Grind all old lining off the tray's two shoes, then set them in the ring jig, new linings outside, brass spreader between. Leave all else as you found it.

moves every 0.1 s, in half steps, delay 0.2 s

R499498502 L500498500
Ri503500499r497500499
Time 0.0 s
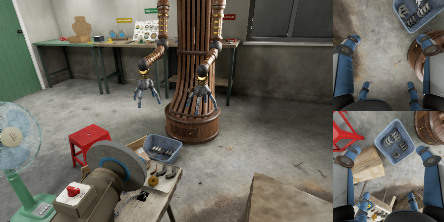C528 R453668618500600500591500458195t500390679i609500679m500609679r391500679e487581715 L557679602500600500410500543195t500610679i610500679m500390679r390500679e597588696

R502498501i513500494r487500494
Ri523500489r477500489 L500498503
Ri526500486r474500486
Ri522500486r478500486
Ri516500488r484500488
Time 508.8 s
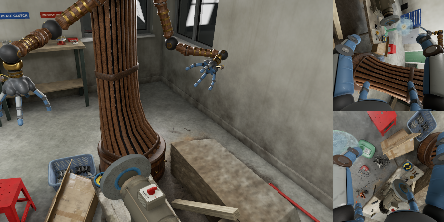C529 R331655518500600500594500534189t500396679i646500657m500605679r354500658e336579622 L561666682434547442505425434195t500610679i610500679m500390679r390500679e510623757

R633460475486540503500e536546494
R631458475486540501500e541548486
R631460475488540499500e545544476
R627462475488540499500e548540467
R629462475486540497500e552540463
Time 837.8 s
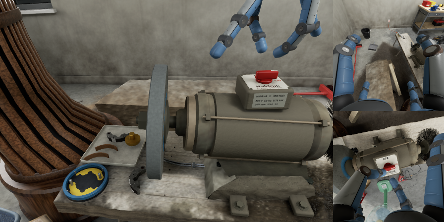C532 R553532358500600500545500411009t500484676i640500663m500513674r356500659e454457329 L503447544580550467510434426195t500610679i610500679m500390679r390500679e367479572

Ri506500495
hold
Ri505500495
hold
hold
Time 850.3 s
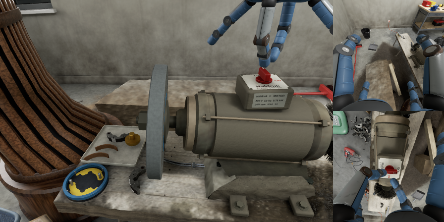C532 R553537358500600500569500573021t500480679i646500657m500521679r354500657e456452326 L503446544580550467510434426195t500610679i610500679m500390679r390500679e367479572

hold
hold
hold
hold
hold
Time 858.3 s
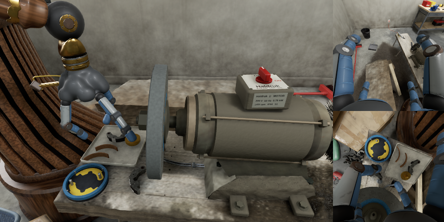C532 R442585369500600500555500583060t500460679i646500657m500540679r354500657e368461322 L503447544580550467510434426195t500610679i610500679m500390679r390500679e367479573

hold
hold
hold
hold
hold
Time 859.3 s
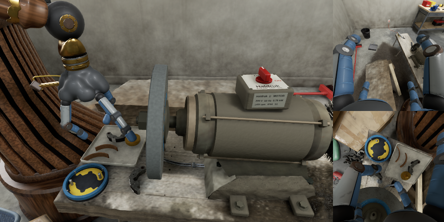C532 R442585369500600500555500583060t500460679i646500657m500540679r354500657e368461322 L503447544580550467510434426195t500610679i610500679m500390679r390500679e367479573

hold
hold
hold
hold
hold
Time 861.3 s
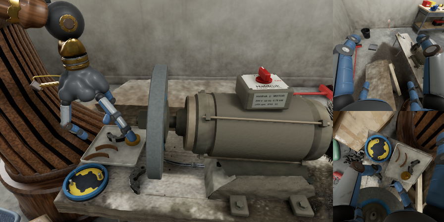C532 R442585369500600500555500583060t500460679i642500660m500540679r354500657e368461322 L503447544580550467510434426195t500610679i610500679m500390679r390500679e367479573

Ri485500509
Ri484500508
Ri484500508
Ri484500507
Ri483500506
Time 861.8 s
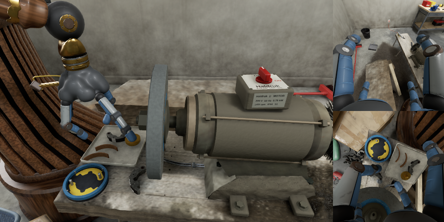C532 R442585369500600500555500583060t500460679i618500675m500540679r354500657e368461322 L503447544580550467510434426195t500610679i610500679m500390679r390500679e367479573

Ri483500505
Ri483500505
Ri483500504
Ri483500503
Ri500500499
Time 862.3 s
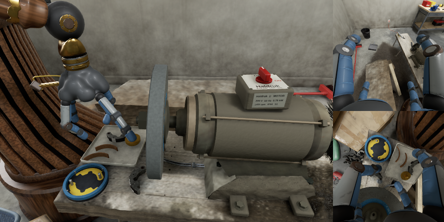C532 R442585369500600500555500583060t500460679i594500684m500540679r354500657e368461322 L503447544580550467510434426195t500610679i610500679m500390679r390500679e367479573

Ri483500501
Ri487500502
Ri483500501
Ri483500500
Ri483500499
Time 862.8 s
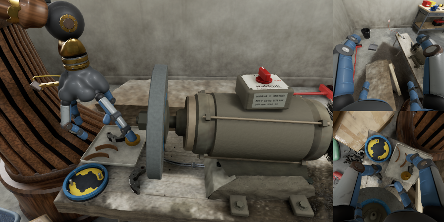C532 R442585369500600500555500583060t500460679i574500686m500540679r354500657e368461322 L503447544580550467510434426195t500610679i610500679m500390679r390500679e367479573

Ri484500499
Ri486500499
Ri487500499
Ri488500499
Ri488500498
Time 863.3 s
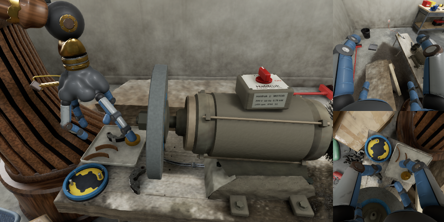C532 R442585369500600500555500583060t500460679i551500685m500540679r354500657e368461322 L503447544580550467510434426195t500610679i610500679m500390679r390500679e367479573

Ri488500498
Ri488500498
Ri489500498
Ri500500498
Ri492500499
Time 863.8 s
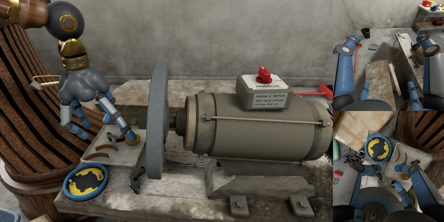C532 R442585369500600500555500583060t500460679i534500683m500540679r354500657e368461322 L503447544580550467510434426195t500610679i610500679m500390679r390500679e367479573

Ri489500497
Ri491500499
Ri488500496
Ri489500496
Ri489500496
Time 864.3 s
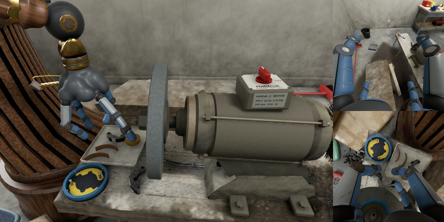C532 R442585369500600500555500583060t500460679i522500680m500540679r354500657e368461322 L503447544580550467510434426195t500610679i610500679m500390679r390500679e367479573

Ri489500496
Ri489500495
Ri489500495
Ri491500495
hold
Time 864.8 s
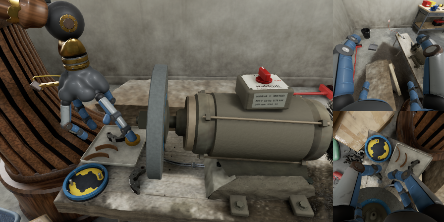C532 R442585369500600500555500583060t500460679i506500674m500540679r354500657e368461322 L503447544580550467510434426195t500610679i610500679m500390679r390500679e367479573

hold
hold
Ri497500498
Ri492500493
hold
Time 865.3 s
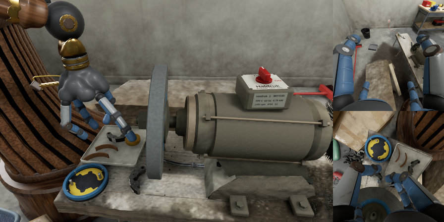C532 R442585369500600500555500583060t500460679i499500670m500540679r354500657e368461322 L503447544580550467510434426195t500610679i610500679m500390679r390500679e367479573

Ri494500494
Ri496500495
hold
hold
hold
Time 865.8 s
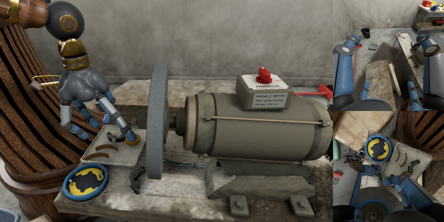C532 R442585369500600500555500583060t500460679i491500662m500540679r354500657e368461322 L503447544580550467510434426195t500610679i610500679m500390679r390500679e367479573

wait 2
Rt500505500i563500528m500495500
Rt500511500i633500514m500489500
Rt500512500i648500490m500488500
Rt500503499i605500471m500494498r501500501
Rt500512494i542500477m500482491r506500505
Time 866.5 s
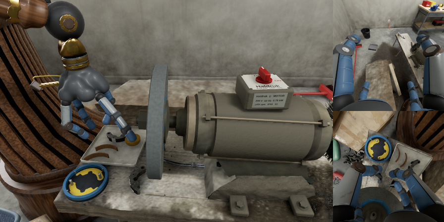C532 R442585369500600500555500583047t500467679i571500690m500534679r354500657e368461322 L503447544580550467510434426195t500610679i610500679m500390679r390500679e367479573

Rt500502499i515500488m500497499r500500501
Rt500511496i501500499m500486494r503500503
Rt500515493i494500505m500480489r507500505
Rt500520488i492500506m500472481
Rt500493504i504500497m500508505r497500497
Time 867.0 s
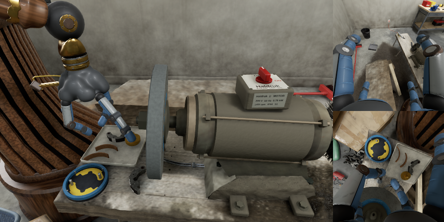C532 R442585369500600500555500583021t500478675i643500660m500519674r356500660e368461322 L503447544580550467510434426195t500610679i610500679m500390679r390500679e367479573

Rt500484509i508500493m500522513r492500493
Rr492500494
Rr496500497
Rt500498501
Ri503500497
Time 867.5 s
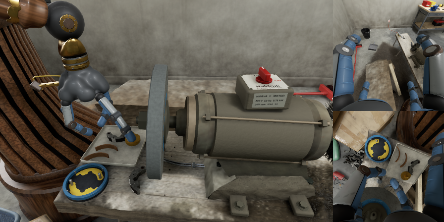C532 R442585369500600500555500583031t500474678i642500661m500525678r355500658e368461322 L503447544580550467510434426195t500610679i610500679m500390679r390500679e367479573

Ri503500497
Ri503500497
Ri503500497
Ri503500497
Ri503500497
Ri504500496
hold
Ri506500495
hold
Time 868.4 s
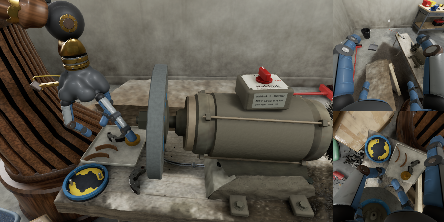C532 R442585369500600500555500583034t500473679i637500665m500527678r354500657e368461322 L503447544580550467510434426195t500610679i610500679m500390679r390500679e367479573

hold
Ri505500496
Ri505500496
Ri505500496
Ri505500496
hold
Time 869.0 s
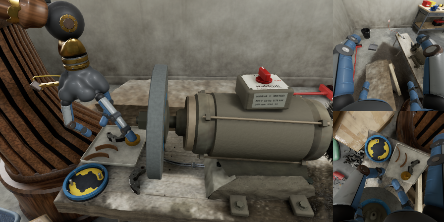C532 R442585369500600500555500583034t500473679i643500661m500527678r354500657e368461322 L503447544580550467510434426195t500610679i610500679m500390679r390500679e367479573

hold
R514520486500510494500i502500498
R528538471504520489500
R534546466505524488500
R533546464505524488500e492510515
R533544464507524486500
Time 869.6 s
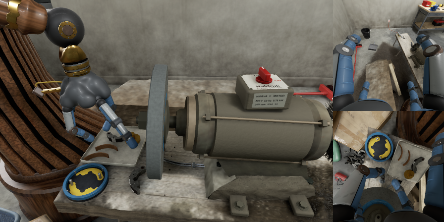C532 R446591365505600502563495578034t500473679i644500659m500527678r354500657e366463326 L503447544580550467510434426195t500610679i610500679m500390679r390500679e367479573

R531544466507524486500
R533544464507522486500
R532546467508522488500
R533546464508524488500
R530542467508522488500
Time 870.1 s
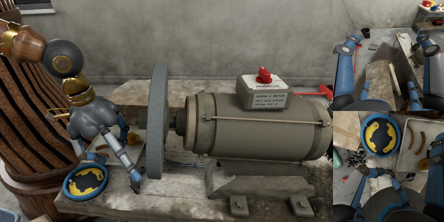C532 R455603355517598506577483561034t500473679i644500659m500527678r354500657e367468331 L503447544580550467510434426195t500610679i610500679m500390679r390500679e367479573

R519524479504514492500
R506508495
hold
hold
hold
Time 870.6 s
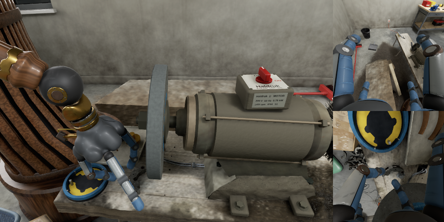C532 R461610349525597508583475550034t500473679i644500659m500527678r354500657e368471334 L503447544580550467510434426195t500610679i610500679m500390679r390500679e367479573

R517514501
R531526500503500500500
R531532497
R524530498
R514524501
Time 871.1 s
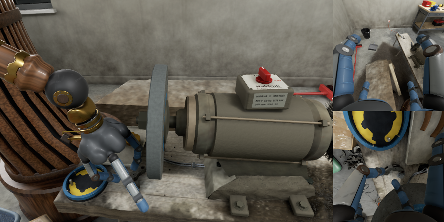C532 R465613348525596509583474550034t500473679i644500659m500527678r354500657e375474335 L503447544580550467510434426195t500610679i610500679m500390679r390500679e367479573

R504522502
R503522500
R503520500
R501514502
hold
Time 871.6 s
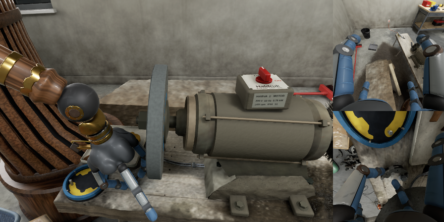C532 R468620348525596509583474549034t500473679i644500659m500527678r354500657e380476337 L503446544580550467510434426195t500610679i610500679m500390679r390500679e367479573

hold
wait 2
Rt500503500i502500498m500498500
Rt500505500m500492500
Rt500505500m500490500
Rt500505500m500495500
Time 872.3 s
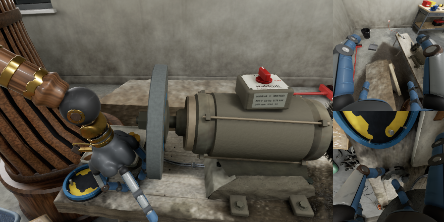C532 R468621348525596509583474549032t500474679i644500660m500526679r354500657e380477337 L503447544580550467510434426195t500610679i610500679m500390679r390500679e367479573

Rt500505500m500495500
Rt500503499m500496499
Rt500510494i500500499m500484492r505500504
Rt500512493i496500503m500482489r507500506
Rt500507496i494500505m500488493r508500506
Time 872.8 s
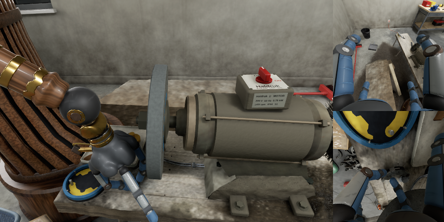C532 R468621348525596509583474549016t500481679i643500660m500517679r354500657e380477337 L503447544580550467510434426195t500610679i610500679m500390679r390500679e367479573

Rt500508496i496500503m500487492r508500506
R501502502t500508496i498500501m501486492r508500506
Rt500509495i499500501m501484491r508500505
Rt500510495m501483490r508500505
Rt500511494i502500499m502482489r508500505
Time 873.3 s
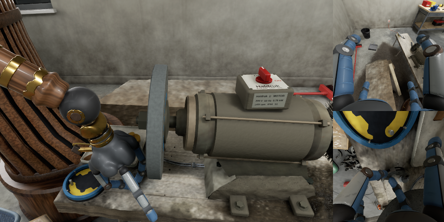C532 R468621348525596509583474549011t500484677i631500669m499514677r366500667e380477337 L503447544580550467510434426195t500610679i610500679m500390679r390500679e367479573

R500504503t500512493i500500499m502481488r507500504
Ri499500501r508500504
Rt500511494i497500502m502482489r508500504
Ri493500504r507500504
Rt500510495i496500503r505500503
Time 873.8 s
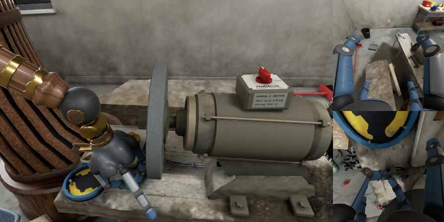C532 R468621348525596509583474549010t500484677i631500669m499514677r377500673e380477337 L503447544580550467510434426195t500610679i610500679m500390679r390500679e367479573

R498502501i497500502m502483490r504500502
R494496502t500509495i497500501
R485490504t500508495i501500499m502484490
R475486505t500505497m502486491
R465486506m500490493
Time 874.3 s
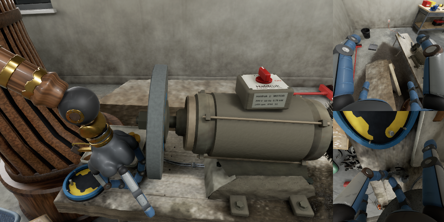C532 R467620348525596509583474550006t500488675i623500675m500513677r384500677e378476337 L503447544580550467510434426195t500610679i610500679m500390679r390500679e367479573

R475492505m500492495
Rt500506497m500491495
R500500503
Rm500490494
Rm500491495
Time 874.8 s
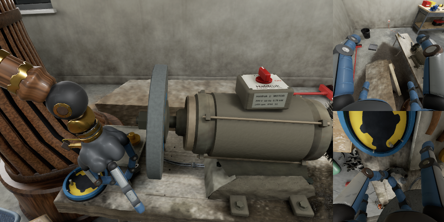C532 R462618349525596509583474549005t500485677i623500675m500511676r384500677e373474336 L503446544580550467510434426195t500610679i610500679m500390679r390500679e367479573

Rt500505497m500493496
R491504502t500504498m500494497
R483510501t500503498m500495497
R484514500m500496497
R493514501t500502499m501497498
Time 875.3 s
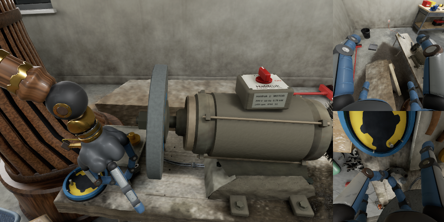C532 R460618349525596509583474549005t500485677i623500675m500511676r384500677e373474337 L503447544580550467510434426195t500610679i610500679m500390679r390500679e367479573

R497510503t500501499
Rt500496504i520500485m500508505r476500486
Rt500494504
Rt500495504
Ri510500492m500505502r486500489
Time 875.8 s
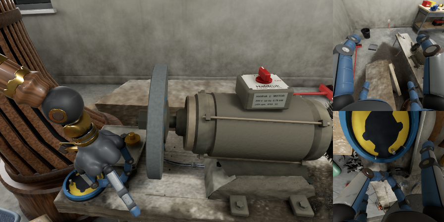C532 R458620349525596509583474549006t500485677i630500671m500511676r373500672e373474337 L503447544580550467510434426195t500610679i610500679m500390679r390500679e367479573

R501500502t500499500i506500495m500506502
Rt500495499i504500497m500512502r494500495
Rt500490499i505500496m500514501
Ri505500496m500510500
Ri504500496m500505500
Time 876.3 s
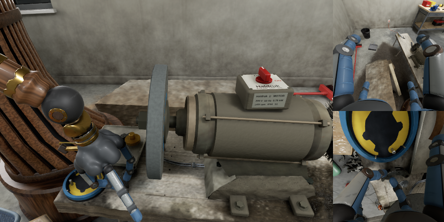C532 R459620349525596509583474549021t500480679i641500662m500521679r354500658e373474337 L503447544580550467510434426195t500610679i610500679m500390679r390500679e367479573

Ri503500497
hold
R500490503
R500476503
R497470503496500508500
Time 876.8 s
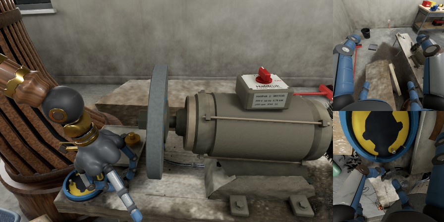C532 R459620349525596509583474549036t500472679i646500658m500528679r354500658e372474337 L503447544580550467510434426195t500610679i610500679m500390679r390500679e367479573

R495470504493500522500
R497472505487500532500
R498474504487500534500
R498482504491500526500
hold
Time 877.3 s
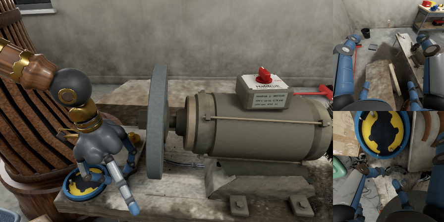C532 R457612349509600503586491550036t500472679i646500658m500528679r354500658e375474335 L503447544580550467510434426195t500610679i610500679m500390679r390500679e367479573

hold
R510518502498500501500
R520534502
R520538502
R513534500498502501500
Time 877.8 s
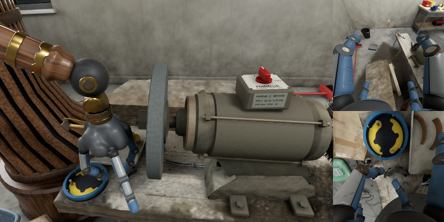C532 R458613349500600500586500551036t500472679i646500658m500528679r354500658e380477337 L502446544580550467510434426195t500610679i610500679m500390679r390500679e367479573

R506528500
R504522502
R503520500
R500520500
R500512503
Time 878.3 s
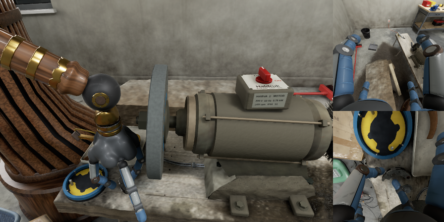C532 R460620349499600500587501550036t500472679i646500658m500528679r354500658e385480341 L503447544580550467510434426195t500610679i610500679m500390679r390500679e367479573

hold
hold
hold
hold
hold
Rt500505500m500495500
